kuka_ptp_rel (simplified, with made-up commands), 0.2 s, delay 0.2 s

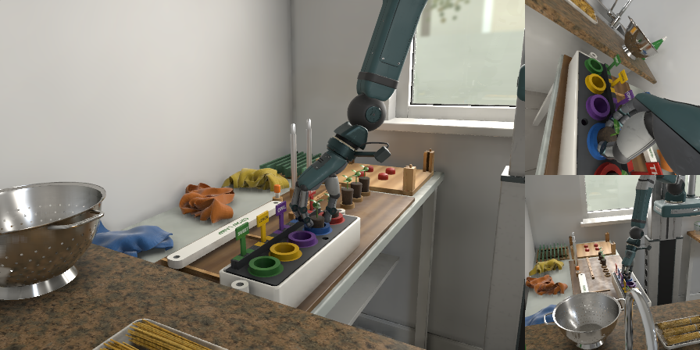R joints 48 60 101 -16 -8, 445 -415 107, -8 -4 -100, 75 -66 -4, 25, tips 15 26 124, 21 65 125, 4 66 125. Torso joints 824. Base. Camera 1188 -27 427, -79 -56 -26, -57 82 -4

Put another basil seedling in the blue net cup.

GRIP(34.2)
SET_thumb({thumb_x 0.3, thumb_y -4.8, thumb_z 0.2})
SET_index({index_x 0.1, index_y 4.6, index_z 0.2})
SET_middle({middle_x 0.0, middle_y 5.1, middle_z 0.0})
